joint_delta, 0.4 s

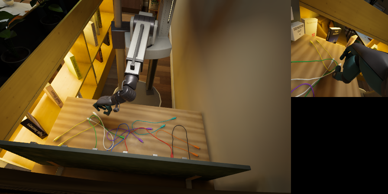R joints 15 81 61 -48 -79 116, 567 -293 128, 20 -25 -95, -45 -88 14, 8, tips 17 29 104, 18 67 105, 7 37 87, -9 31 78, -18 32 71. Torso joints 705. Base. Camera 1011 -160 899, -57 15 -81, 12 99 9

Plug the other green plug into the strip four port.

R567486457583783256499t500500499i499500499m500500500r500500499l500500500 B500500500
